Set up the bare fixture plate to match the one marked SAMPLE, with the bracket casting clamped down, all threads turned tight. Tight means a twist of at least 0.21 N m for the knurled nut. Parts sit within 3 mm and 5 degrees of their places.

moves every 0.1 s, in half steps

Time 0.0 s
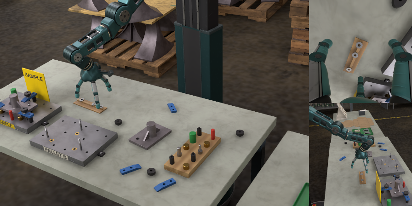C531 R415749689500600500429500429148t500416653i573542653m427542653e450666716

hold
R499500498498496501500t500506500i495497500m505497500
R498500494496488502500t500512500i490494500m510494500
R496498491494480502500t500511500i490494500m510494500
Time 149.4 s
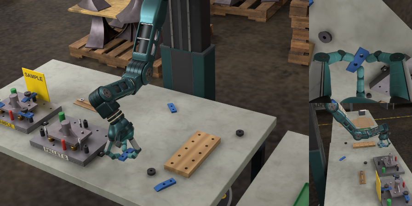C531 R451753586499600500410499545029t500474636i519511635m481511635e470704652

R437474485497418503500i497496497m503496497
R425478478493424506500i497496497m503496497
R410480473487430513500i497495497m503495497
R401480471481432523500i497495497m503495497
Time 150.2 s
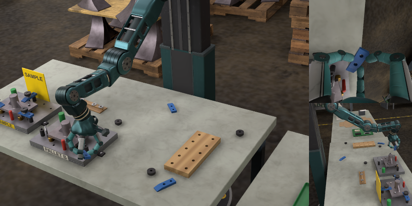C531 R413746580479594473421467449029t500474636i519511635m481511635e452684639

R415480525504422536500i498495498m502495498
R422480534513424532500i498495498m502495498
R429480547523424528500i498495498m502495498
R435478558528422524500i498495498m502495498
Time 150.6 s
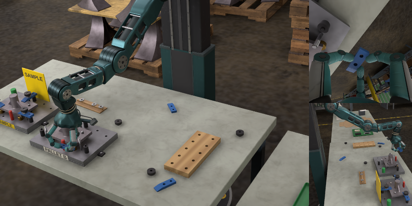C531 R398742588476592470467463413029t500474636i519511635m481511635e449682640

R444474570532422524500i498494498m502495498
R455470582533424521500i498494498m501495498
R470470595535430519500i498494498m501495498
R485470604534436515500i499494498m501494498
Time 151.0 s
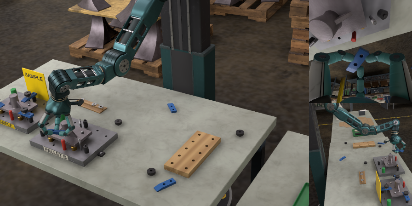C531 R390736605478595480520484403029t500474636i519511635m481511635e449689646

R504472608535444510500i499494497m501494498
R518472609532450505500i499494497m501494498
R536476605529454500500i499494498m501494498
R546480602525454492500i499494498m501494498
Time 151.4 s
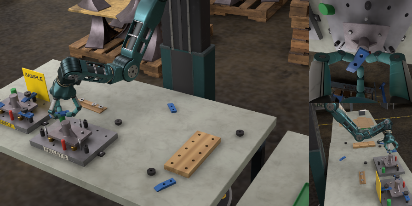C531 R394731627482598493553504415029t500474636i519511635m481511635e456701657

R558486593521448485500i499494498m501494498
R564496582516444480500i499494498m500494498
R554524556512450479500i499494498m500494498
R535552529508462482500i499494498m500494498
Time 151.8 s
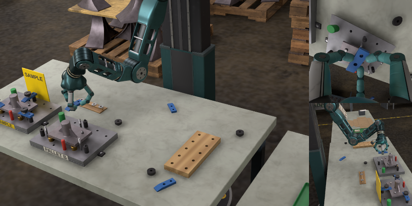C531 R406733642496600499580502440029t500474636i519511635m481511635e464709668

R517562511504478489500i499494498m500494498
R504554501i499494498m500494498
R500538498i499494498m500494498
R500524500i499494498m500494498
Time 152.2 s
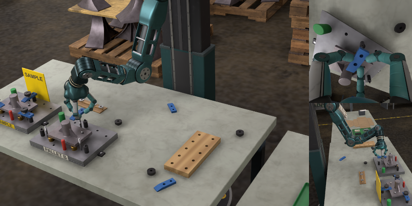C531 R407743643500600500583500445029t500474636i519511635m481511635e468712672

R502512500i499494498m500494498
R502506500i499494498m500494498
R500504500i499494498m500494498
Ri499494498m500494498
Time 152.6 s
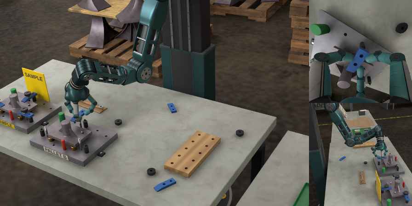C531 R407745643500600500583500445029t500474636i519511635m481511635e468712673

Ri499494498m500494498
Rt500508495i499494498m500494498
Ri499494498m500494498
Ri499494498m500494498
R502500500t500508496i499494498m500494498
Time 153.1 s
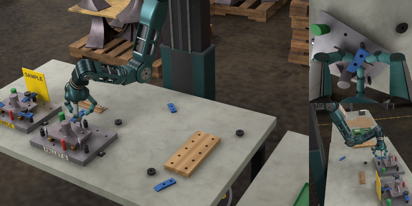C531 R407745643500600500583500445030t500474635i519511635m481511635e468712673

R504502501498500498500i499494498m500494498
R506504501495502497500i499494498m500494498
R504512501i499494498m500494498
R502520502i499494498m500494498
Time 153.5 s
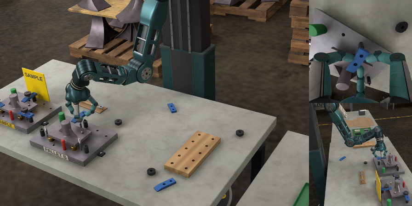C531 R408747643501600498583498444030t500475636i519511635m481511635e469712674

R500526502i499494498m500494498
R500526500i499494498m500494498
R500524500i499494498m500494498
R500520500i499494498m500494498
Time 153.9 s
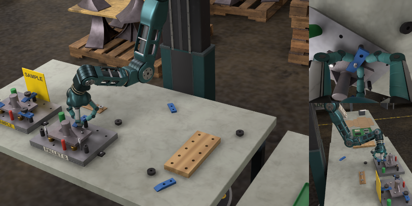C531 R408752643501600498583498444030t500475636i519511635m481511635e470713675

R500514500i499494498m500494498
R500510500i499494498m500494498
Ri499494498m500494498
Ri499494498m500494498
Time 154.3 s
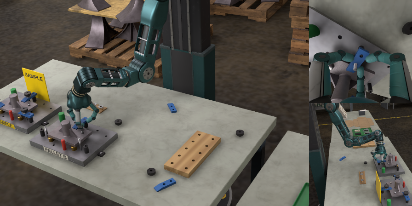C531 R408754643501600498583498444030t500475636i519511635m481511635e471713675

Ri499494498m500494498
Ri499494498m500494498
R500500500t500506497i499496499m501496499
Rt500502499i500498500m500499500
Rt500499500i501500500m499500500
Rt500499500i501501500m499501500
Rt500498500i502501500m498501500
Rt500498500i503502500m497502500
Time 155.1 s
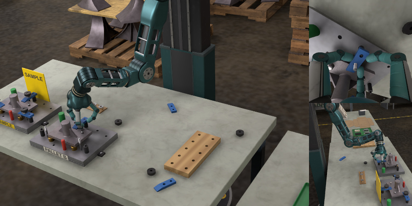C531 R408754643501600498583498444033t500472636i520512635m480512635e471713675

Rt500497500i503502500m497502500
hold
Rt500499500i502501500m498501500
Ri502501501m498501501
R500498500i502501501m498501501
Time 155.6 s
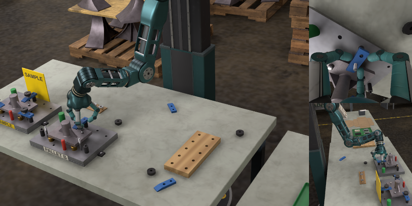C531 R408754643501600498583498444040t500470636i524514636m476514635e471713675

R500486500t500501501
R500472500502500502500
R500466500
R502468500502500502500
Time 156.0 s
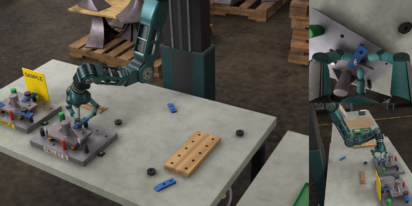C531 R408749643500600499583499444041t500471637i525514636m475514636e470713674

R500472500
R500480500
R500490498502500500500
hold
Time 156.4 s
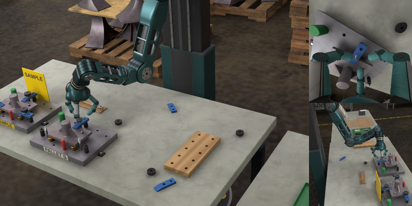C531 R408745643500600500583500444041t500471637i525514636m475514636e469712673

hold
hold
B499500500
B492500500
B479500500
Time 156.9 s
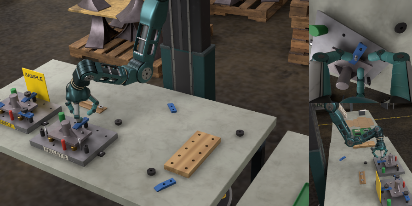C531 R408745643500600500583500444041t500471637i525514636m475514636e469712674

B464500500
B452500499
B443500499
B438500499
